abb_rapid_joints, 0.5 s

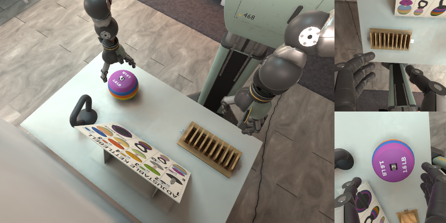R joints -38 85 30 120 -85 -8 -41, 343 -477 185, 0 -1 -100, -93 37 0, 120, tips 0 -69 145, 23 68 147, 0 69 146, -23 71 146. L joints 127 16 -111 115 -66 27 -93, 433 32 355, 0 1 -100, -19 -98 -1, 60, tips 0 40 145, 23 -38 146, 0 -38 146, -23 -37 146. Torso joints 817. Base. Camera 761 -92 899, -42 -13 -90, -41 91 6
T_ROB_R: MoveAbsJ [-38.4,85.5,30.4,119.9,-84.9,-7.7,-41.1], vmax, fine, tool0;
T_ROB_R: g_MoveTo 120.1;
T_ROB_R: Set_thumb [0.0,-68.8,145.3];
T_ROB_R: Set_index [23.0,68.3,146.5];
T_ROB_R: Set_middle [0.0,69.1,146.5];
T_ROB_R: Set_ring [-23.0,70.6,146.0];
T_ROB_L: MoveAbsJ [126.7,15.7,-111.5,115.0,-65.6,27.4,-92.7], vmax, fine, tool0;
T_ROB_L: g_MoveTo 59.7;
T_ROB_L: Set_thumb [0.0,39.5,144.5];
T_ROB_L: Set_index [23.0,-38.0,146.4];
T_ROB_L: Set_middle [0.0,-37.9,146.2];
T_ROB_L: Set_ring [-23.0,-37.3,146.2];
Set_torso [817.4];
Set_base [0.0,0.0,0.0];

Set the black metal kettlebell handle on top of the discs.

T_ROB_R: MoveAbsJ [-40.2,105.2,26.7,103.6,-73.7,7.3,-21.3], vmax, fine, tool0;
T_ROB_R: g_MoveTo 91.0;
T_ROB_R: Set_thumb [0.0,-57.8,145.4];
T_ROB_R: Set_index [23.0,46.9,146.7];
T_ROB_R: Set_middle [0.0,49.0,146.6];
T_ROB_R: Set_ring [-23.0,51.0,146.8];
T_ROB_L: MoveAbsJ [126.7,15.7,-111.5,115.1,-65.6,27.3,-92.6], vmax, fine, tool0;
T_ROB_L: g_MoveTo 60.4;
T_ROB_L: Set_thumb [0.0,39.9,144.5];
T_ROB_L: Set_index [23.0,-38.4,146.4];
T_ROB_L: Set_middle [0.0,-38.2,146.2];
T_ROB_L: Set_ring [-23.0,-37.7,146.3];
Set_base [0.0,-0.1,0.0];
